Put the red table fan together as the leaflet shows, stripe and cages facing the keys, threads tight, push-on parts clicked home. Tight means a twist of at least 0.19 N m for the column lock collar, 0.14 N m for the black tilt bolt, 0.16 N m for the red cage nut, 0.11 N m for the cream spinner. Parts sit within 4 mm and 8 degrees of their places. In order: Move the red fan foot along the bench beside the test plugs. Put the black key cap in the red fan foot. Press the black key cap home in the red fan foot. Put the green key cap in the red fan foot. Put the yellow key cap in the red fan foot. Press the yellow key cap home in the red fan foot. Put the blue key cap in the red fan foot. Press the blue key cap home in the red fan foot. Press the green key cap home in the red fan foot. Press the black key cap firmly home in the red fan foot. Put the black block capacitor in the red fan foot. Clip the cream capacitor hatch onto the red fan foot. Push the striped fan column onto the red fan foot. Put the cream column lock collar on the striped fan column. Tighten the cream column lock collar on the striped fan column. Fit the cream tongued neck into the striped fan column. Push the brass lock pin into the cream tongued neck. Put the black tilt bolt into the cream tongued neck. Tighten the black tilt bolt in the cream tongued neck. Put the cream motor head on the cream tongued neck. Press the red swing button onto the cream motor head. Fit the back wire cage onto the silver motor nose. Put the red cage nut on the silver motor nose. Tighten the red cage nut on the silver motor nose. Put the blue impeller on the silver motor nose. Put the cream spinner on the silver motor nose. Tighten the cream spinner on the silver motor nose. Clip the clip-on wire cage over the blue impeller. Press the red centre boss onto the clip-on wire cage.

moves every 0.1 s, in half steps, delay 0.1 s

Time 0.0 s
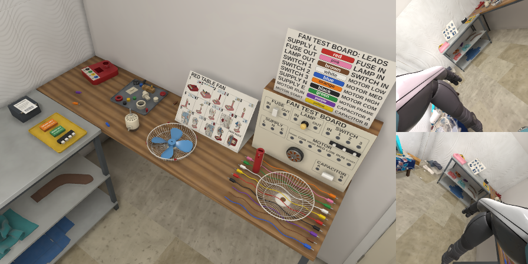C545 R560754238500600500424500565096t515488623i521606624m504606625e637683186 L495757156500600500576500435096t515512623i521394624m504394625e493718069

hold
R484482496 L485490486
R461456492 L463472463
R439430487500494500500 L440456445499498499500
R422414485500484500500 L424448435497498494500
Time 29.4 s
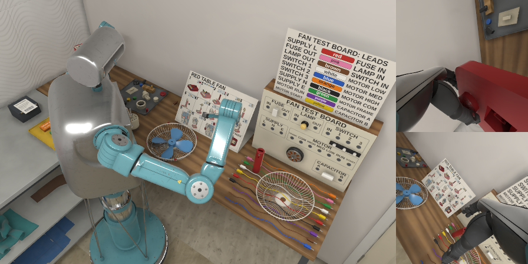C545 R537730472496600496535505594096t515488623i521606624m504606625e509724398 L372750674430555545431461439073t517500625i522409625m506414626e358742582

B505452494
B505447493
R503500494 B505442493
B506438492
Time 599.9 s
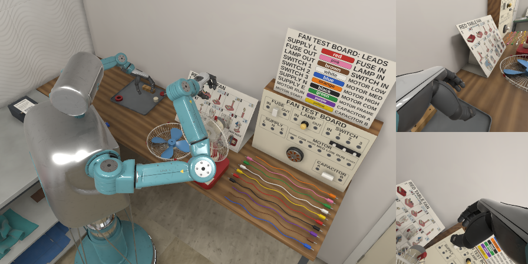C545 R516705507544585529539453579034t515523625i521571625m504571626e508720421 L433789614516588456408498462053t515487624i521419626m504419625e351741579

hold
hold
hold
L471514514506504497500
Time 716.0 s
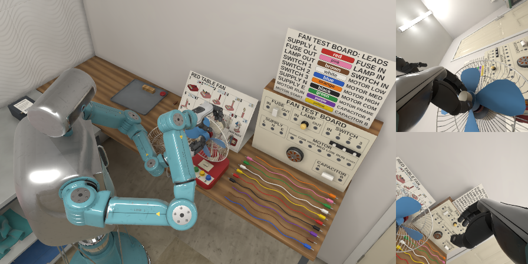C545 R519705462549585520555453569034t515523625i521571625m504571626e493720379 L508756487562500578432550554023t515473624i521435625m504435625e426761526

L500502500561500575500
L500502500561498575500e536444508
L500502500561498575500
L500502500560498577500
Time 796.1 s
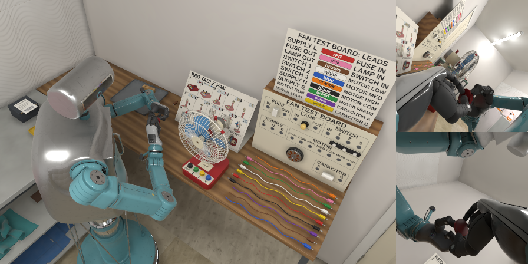C545 R457766531519503598475403507020t516522607i517570607m506544573e471768415 L458766529481497402402512519001t518467607i520445609m507455563e378780553

Rt501509497m500500497
R500500500t501511497i502489497m500500497
Rm500500497
Ri502488496m500500497
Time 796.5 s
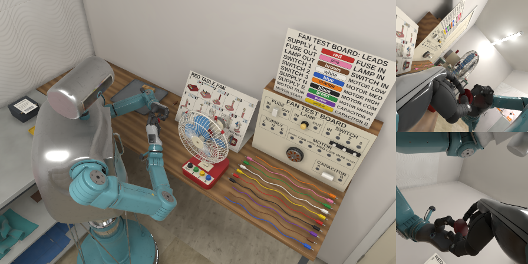C545 R457766531519503598475403507020t516522607i517570608m506544569e471768415 L458766529481497402402512519001t518467607i520445609m507455563e378780553

Rm500500497
hold
Rm500500497 Lt499498499i500505497
Lt501500500i500501500
Lt500501500i500499500
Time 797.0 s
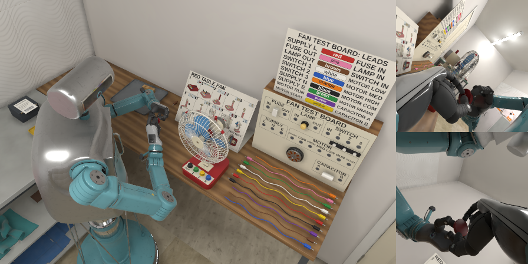C545 R457766531519503598475403507020t516522607i517570608m506544564e471768415 L458766529481497402402512519002t518467607i519445609m507455563e378780553

Rm500501498 Lt500502500i500498500
Lt500503501i500497500
Lt500503500i500497500
Lt499507500i499489499m500501504
Lt499509499i498490499m500500506
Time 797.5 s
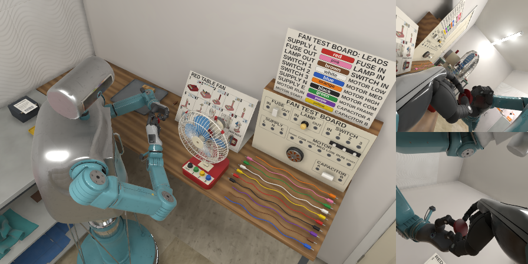C545 R457766531519503598475403507020t517522607i517569608m506545563e471768415 L458766529481497402402512519007t518470607i519441608m507455563e378780553

Lt499505499m500500506
Lt499500500m500500506
Lt500497500m500501505
hold
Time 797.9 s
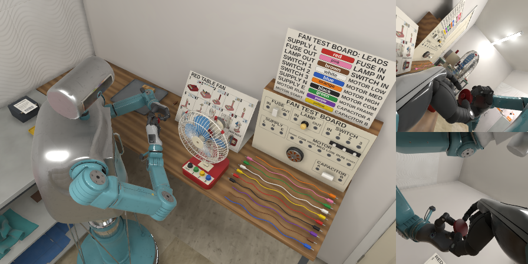C545 R457766531519503598475403507020t517522607i517569608m506545563e471768415 L458766529481497402402512519016t517476607i518432608m507456572e378780553

hold
R497498470500504500500
R497494441500508500500
R514488423500516500500
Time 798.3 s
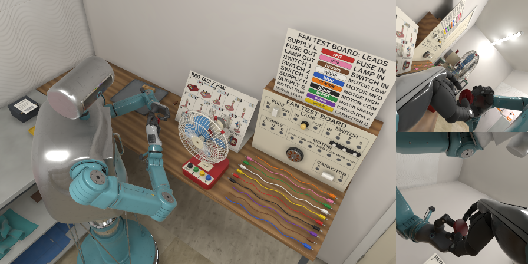C545 R457765527521503598476403508020t517522607i517569608m506545563e472769408 L458766529481497402402512519015t517474606i518432608m507457574e378780553

R531482419500526500500
R540478418500534500500
R543476417503538500500 L498502496
R549476417503536500500e480506427 L486506477503500497500
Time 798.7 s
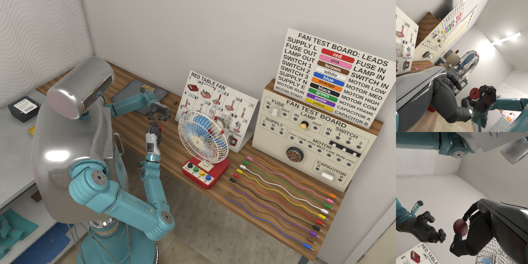C545 R465761509541503591478403513020t517522607i517569608m506545563e468772390 L458766529481497402402512519014t517474606i518432608m507457574e378780552

R556478418501534499500e487496431 L475512456504498496500
R563482425500530500500e493488437 L471516443505498494500
R568486432501524501500 L468516441505500494500
R577490443503516500500 L468516441507500495500
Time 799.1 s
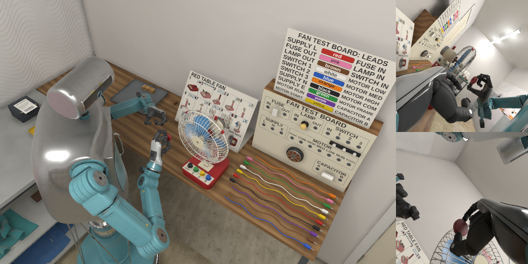C545 R478757491561503579482403518020t517522607i517569608m506545563e466770376 L452769519482501402403515518014t517474606i518432608m507457574e370782545

R583494451501508499500 L469516442507500495500
R585498458 L474514449504500496500
R581500465 L478512458503500497500
R563500487 L486508474503500497500
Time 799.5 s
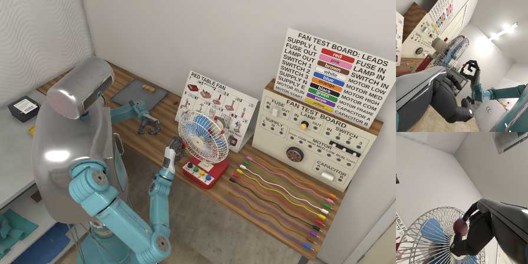C545 R496756481565502576482403518020t517522607i518569608m506545563e470762368 L446772507482505402403517518014t517474606i518432608m507457574e363782538

R541500508 L492504488
R523500513 L496502496
R510500507
R503500503 L499500499
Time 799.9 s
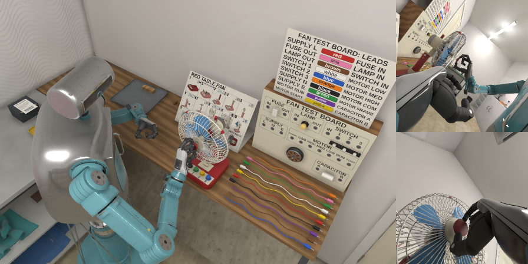C545 R504756481565502576482403518020t517522607i518569608m506545563e472761370 L445773505482507402403518519014t517474606i518432608m507457574e362782537

hold
hold
R500500500
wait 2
R504498504
R506498508
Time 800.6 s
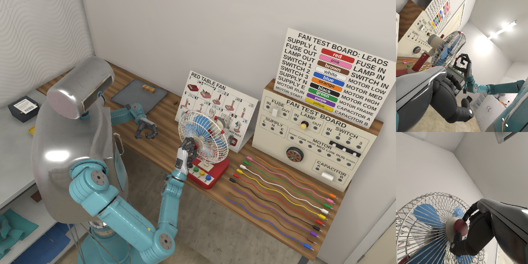C545 R504756482565502576482403518020t517522607i518569608m506545563e472761371 L444773505482507402403518519014t517474606i518432608m507457574e362782537

R506498508
R505498507
R505500507
R504500504
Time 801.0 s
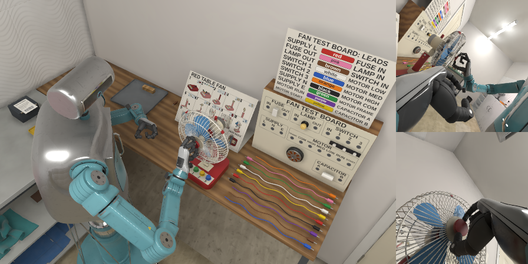C545 R505755483565502576482403518020t517522607i518569608m506545563e473762372 L444773505482507402403518519014t517474606i518432608m507457574e362782537

R503500503t501511495i501489496
R501500501
R501500501
hold
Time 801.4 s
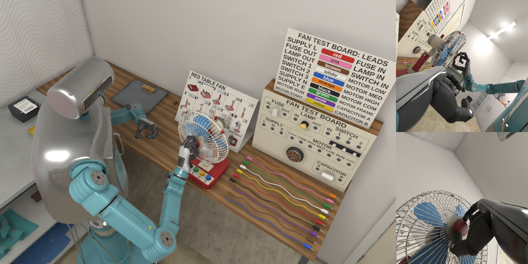C545 R506755484565502576482403518020t517522607i517570608m506545563e473762373 L444773505482507402403518519014t517474606i518432608m507457574e362782537

hold
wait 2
R501500501
R503500503
hold
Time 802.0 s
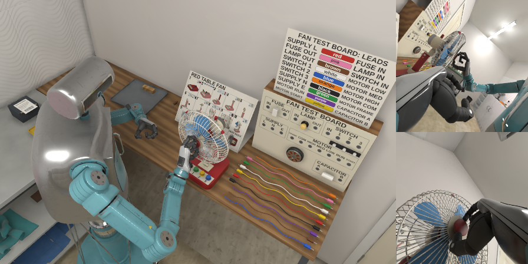C545 R506755484565502576482403518020t517522607i517570608m506545563e473762373 L444773505482507402403518519014t517474606i518432608m507457574e362782537

R503500503
hold
R503500506
hold
R504500504
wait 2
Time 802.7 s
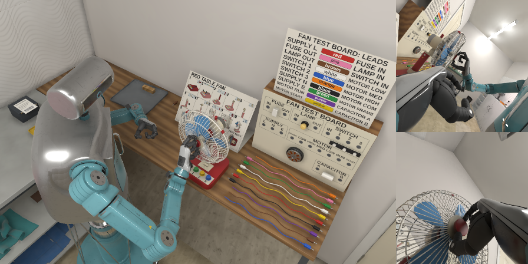C545 R507755485565502576482403518020t517523606i517570608m506545563e474762373 L444773505482507402403518519014t517474606i518432608m507457574e362782537

hold
hold
hold
hold
R505502507
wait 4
R506500505
hold
Rt499510497
hold
hold
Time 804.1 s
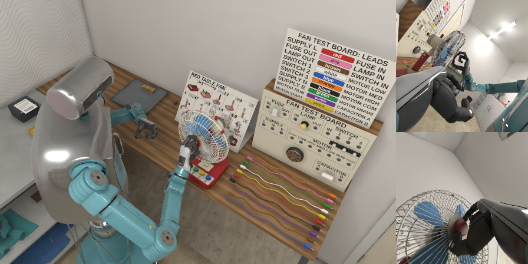C545 R507755485565502576482403518020t517523606i517570608m506545563e474762374 L444773505482507402403518519014t517474606i518432608m507457574e362782537

R503502503
R501502501
R501500501
R500500500
R499500499
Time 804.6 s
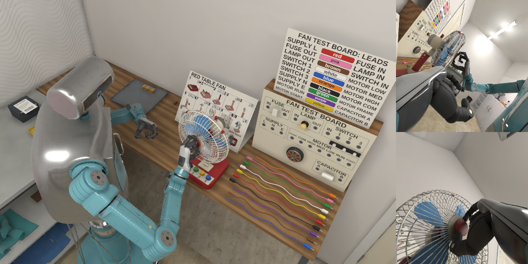C545 R506755485565502576482403518020t517523607i517570608m506545563e473762373 L444773505482507402403518519014t517474606i518432608m507457574e362782537

R499500499
hold
hold
hold
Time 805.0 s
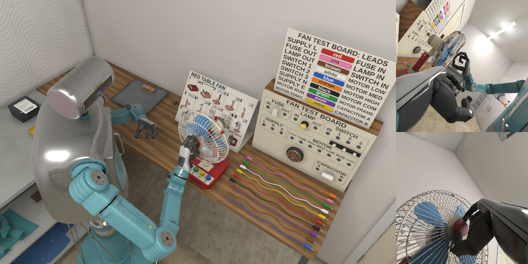C545 R506755484565502576482403518020t517523607i517570608m506545563e473762373 L444773505482507402403518519014t517474606i518432608m507457574e362782537

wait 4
R500500497
R498500496
hold
hold
hold
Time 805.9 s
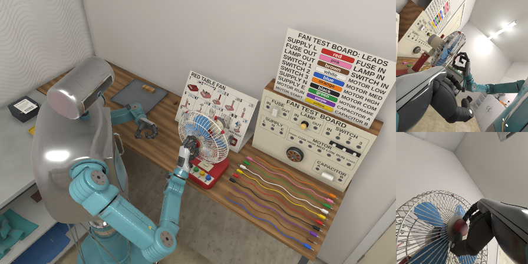C545 R506755484565502576482403518020t517523607i517570608m506545563e473762372 L444773505482507402403518519014t517474606i518432608m507457574e362782537

R500500500
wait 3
R496500496
R493500490
R488502484
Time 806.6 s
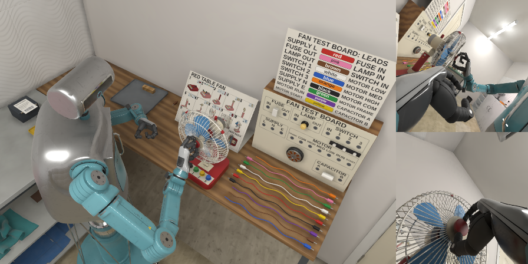C545 R505755483565502576482403518020t516523607i517570608m506545563e473762371 L444773505482507402403518519014t517474606i518432608m507457574e362782537

R485500481501498499500
R485500484503496497500
R490502488
hold
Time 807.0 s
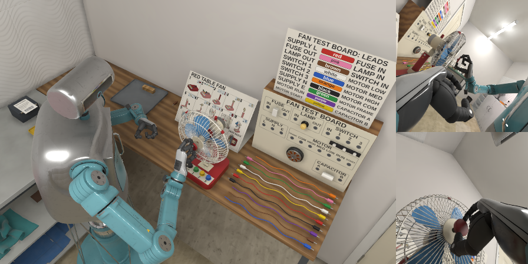C545 R502756479564501577481403517020t516523607i517570608m506545563e471761368 L444773505482507402403518519014t517474606i518432608m507457574e362782537

R501500501
R507500510
R512498514
R513498515
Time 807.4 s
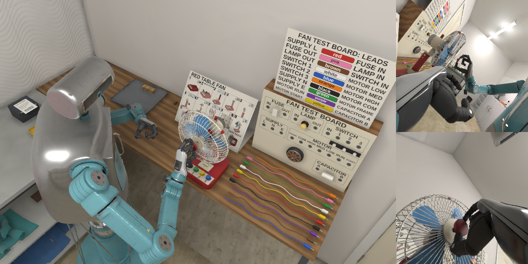C545 R503755481564500577481403517020t516523607i517570608m506545563e472761370 L444773505482507402403518519014t517474606i518432608m507457574e362782537

R511500515
R509502511
R506500508
R503500506
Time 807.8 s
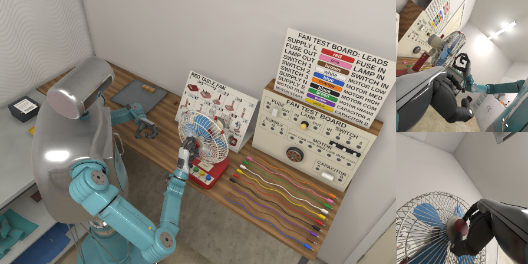C545 R505755483564500577481403517020t516523607i517570608m506545563e473761372 L444773505482507402403518519014t517474606i518432608m507457574e362782537

R503500503
R503500503
R503500503
hold
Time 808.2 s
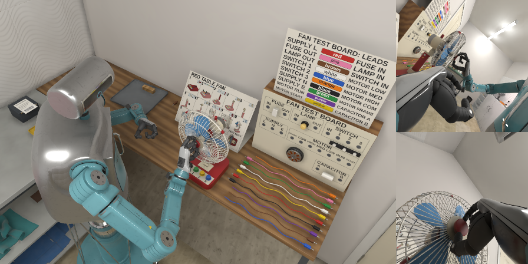C545 R506755484564500577481403517020t516523607i517570608m506545563e473761373 L444773505482507402403518519014t517474606i518432608m507457574e362782537

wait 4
R503500503
hold
R504500504
hold
R504500504
R504500504
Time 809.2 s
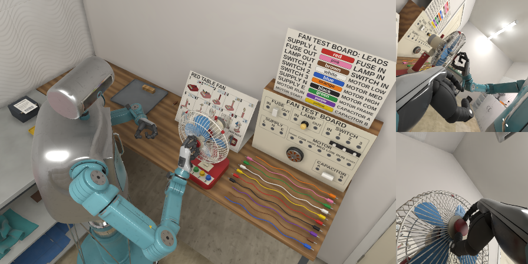C545 R506755484564500577481403517020t516523607i517570608m506545563e474762373 L444773505482507402403518519014t517474606i518432608m507457574e362782537

hold
R506500505
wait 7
R506500505t500512495i503486494
Rt500513495i503485494
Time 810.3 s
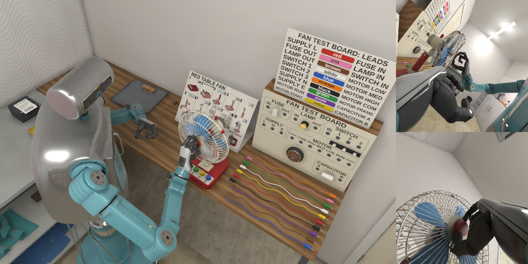C545 R507755485564500577481403517020t516523606i517570608m506545563e474762374 L444773505482507402403518519014t517474606i518432608m507457574e362782537

R506500508
hold
hold
hold
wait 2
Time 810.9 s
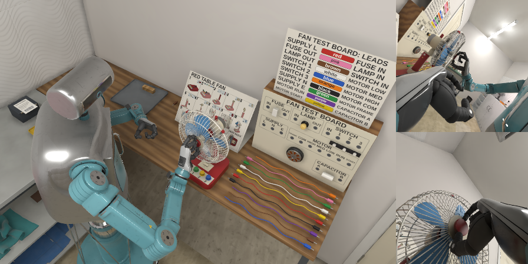C545 R507755485564500577481403516020t516523606i518570608m506545563e474762374 L444773504482507402403518519014t517474606i518432608m507457574e362782537

hold
R504502504
R503502503
R501502501
R501500501
R500500500
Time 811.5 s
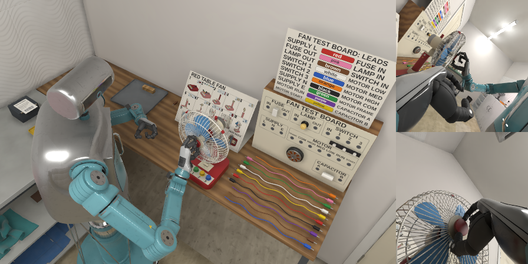C545 R506755485564500577481403517020t516523606i518570608m506545563e474762374 L444773505482507402403518519014t517474606i518432608m507457574e362782537

R499500499
R499500499
R499500499
R497500497
hold
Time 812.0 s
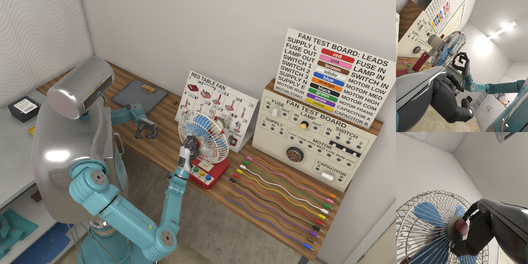C545 R506755484564501577481403517020t516523606i518570608m506545563e473762373 L444773505482507402403518519014t517474606i518432608m507457574e362782537

hold
hold
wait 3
R497500494
R491500489e501494490
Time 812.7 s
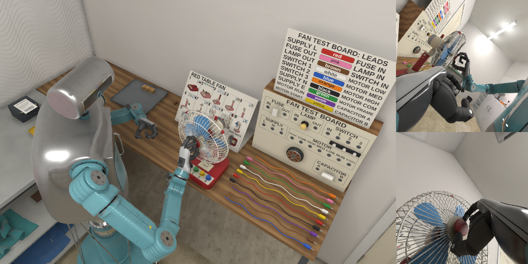C545 R506755484564501577481403517020t516523606i518570608m506545563e473761372 L444773505482507402403518519014t517474606i518432608m507457574e362782537

R485500481
R482500478
R482500475t502513495
R481500477
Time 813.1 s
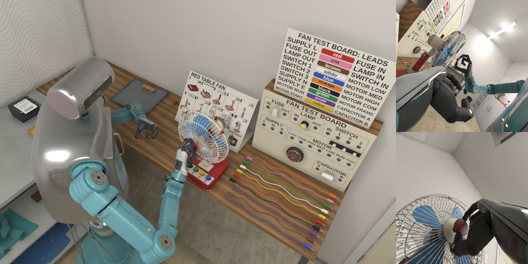C545 R502755479564501577481403517020t516523606i518570608m506545563e472760368 L444773505482507402403518519014t517474606i518432608m507457574e362782537

R485500484
R491500489
hold
R497502497
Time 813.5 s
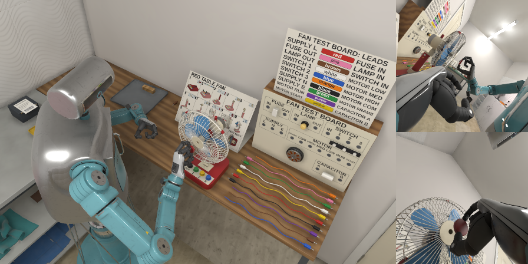C545 R500755476564501577481403517020t517523606i518570608m506545563e471760365 L444773505482507402403518519014t517474606i518432608m507457574e362782537

hold
R500500500
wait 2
R506500508
R513500518
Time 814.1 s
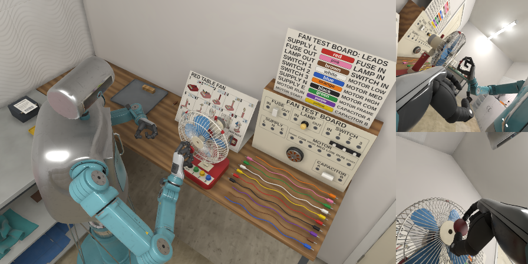C545 R500756476564501577481403517020t517523606i518570608m506545563e471760366 L444773505482507402403518519014t517474606i518432608m507457574e362782537

R519498523
R519498523
R516498521
R512500516
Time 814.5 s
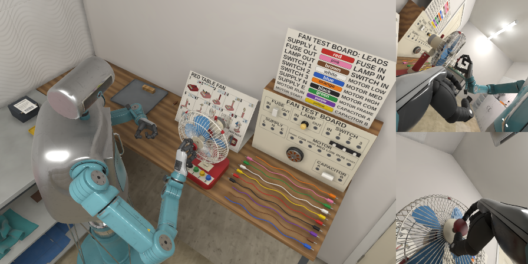C545 R504755481564500577481403517020t517523606i518570608m506545563e473761371 L444773505482507402403518519014t517474606i518432608m507457574e362782537

R509500511
R507500507
R504500504
R503500506
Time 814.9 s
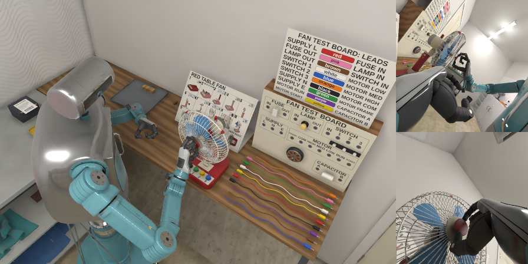C545 R506755483564500577481403517020t517523606i518570608m506545563e474761372 L444773505482507402403518519014t517474606i518432608m507457574e362782537

R503500506
R504500504
R504500504
R504500504
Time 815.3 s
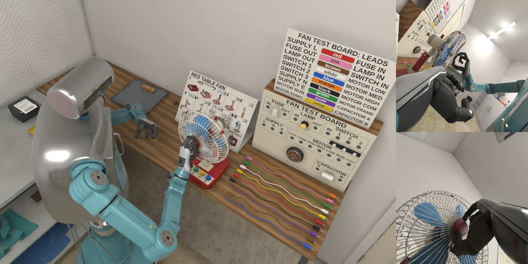C545 R506755484564500577481403517020t517523606i518570608m506545563e474761373 L444773505482507402403518519014t517474606i518432608m507457574e362782537

R504500504
R505500507
hold
hold
hold
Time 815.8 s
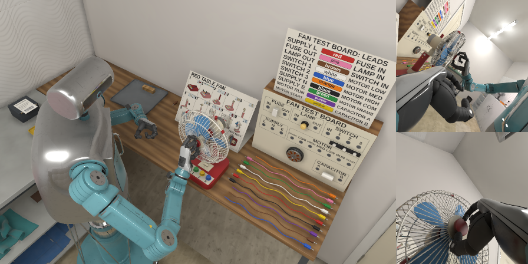C545 R507755485564500577481403516020t517523606i518570608m506545563e474761374 L444773504482507402403518519014t517474606i518432608m507457574e362782537

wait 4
L536494517
R504502504 L571486535
R503500503 L591484551501496499500
R501502501 L597482560501490496500
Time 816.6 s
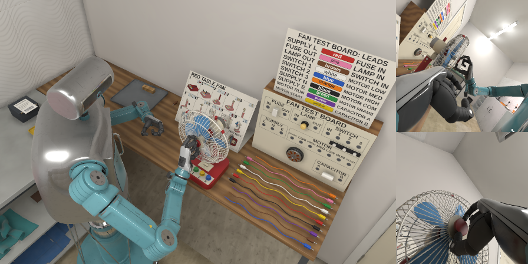C545 R507755485564500577481403517020t517523606i518570608m506545563e474761374 L457771511483507402403518518014t517474606i518432608m507457574e374784543

L593482558501486496500
R501500501 L586484549501486496500
L581486539503486494500
R501500501 L579484535503488497500
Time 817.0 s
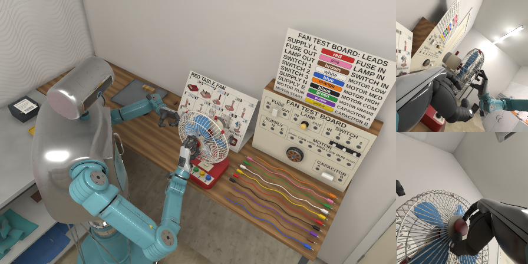C545 R507755484564500577481403517020t517523606i518570608m506545563e474761373 L476767522492508401403522509014t517474606i518432608m507457574e391784549

L580482528503488497500
L585482523503490497500
L594480519503492500500
L603480515503492500500
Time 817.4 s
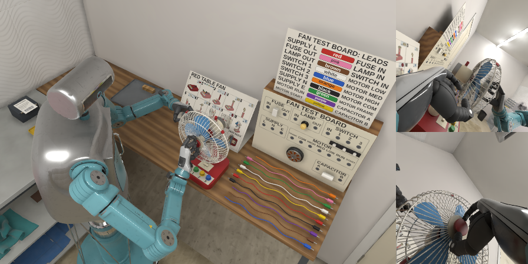C545 R506755484564500577481403517020t517523606i518570608m506545563e474761373 L495763527499510401403523504014t517474606i518432608m507457574e407781552

L604478508503492500500
L600478500
L593480493
L583484489
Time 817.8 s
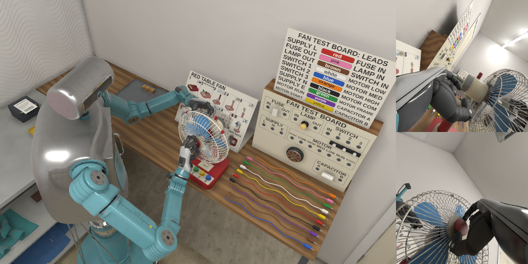C545 R507755484564500577481403517020t517523606i518570608m506545563e474761373 L517758528501511401403523501014t517474606i518432608m507457574e427773551

L572486487
L562488483
L556490481
L556490478
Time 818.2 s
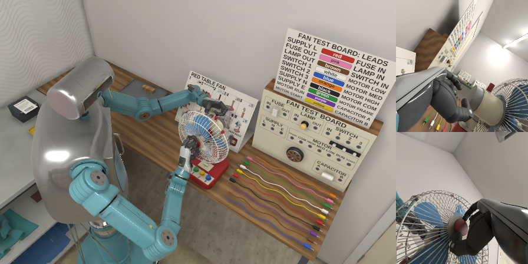C545 R506755484564500577481403517020t517523606i518570608m506545563e474761373 L531756524502511401403523501014t517474606i518432608m507457574e440764548

L553490472
L548492468
L538496467
L528498469
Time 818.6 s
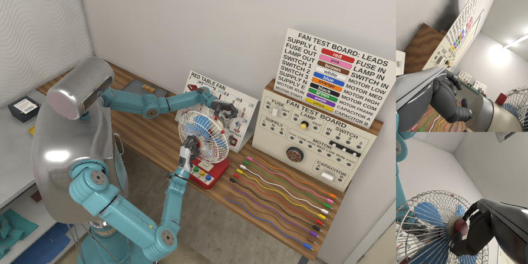C545 R507755484564500577481403517020t517523606i518570608m506545563e474761373 L541754518502511401403523501014t517474606i518432608m507457574e449756544

L519500479
L511498488
L504500496
L501500499500498500500
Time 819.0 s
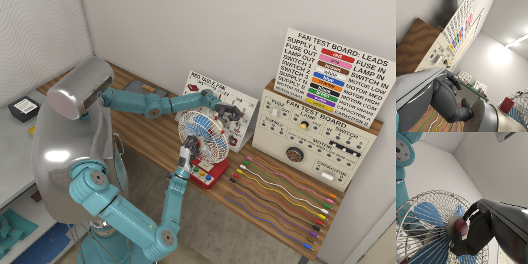C545 R506755484564500577481403517020t517523606i518570608m506545563e474761373 L543754515502511401403523500014t517474606i518432608m507457574e451755542

hold
hold
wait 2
L500500497
L498500496
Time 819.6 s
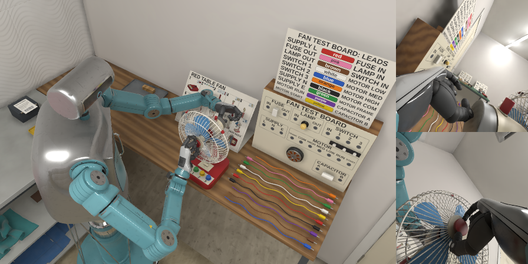C545 R506755484564500577481403517020t517523606i518570608m506545563e474761373 L543754514503511401403523500014t517474606i518432608m507457574e451755542

L497502494
L496502496
L497500494
R503500503 L498500493
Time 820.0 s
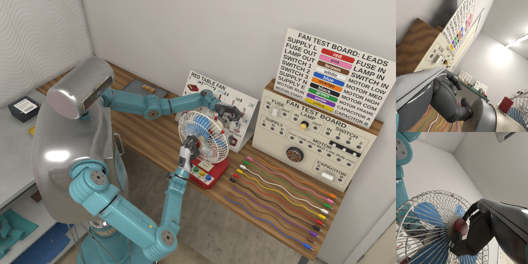C545 R506755484564500577481403517020t517523606i518570608m506545563e474761373 L543754514503511401403523500013t517472606i518432608m507457574e450756542

R504500504 L498502493
R506500505 L497502492
R505500507 Lt501503501
R506500508
